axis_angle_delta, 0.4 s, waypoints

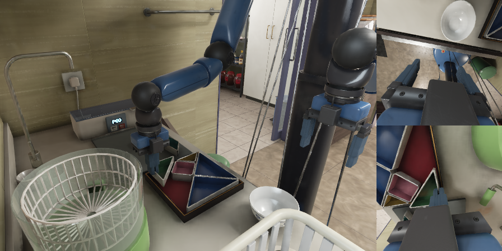R 558 -104 61, 0 0 -100, 100 1 0, 2. L 275 230 186, 0 0 -100, 0 -100 0, 94. Base. Camera 800 427 473, -52 -74 -43, -82 58 -1

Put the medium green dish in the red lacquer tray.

right position: 0.2 -0.1 -2.0; gripper: 0.0
left position: 0.0 0.0 0.1
base: 0.0 0.0 0.0
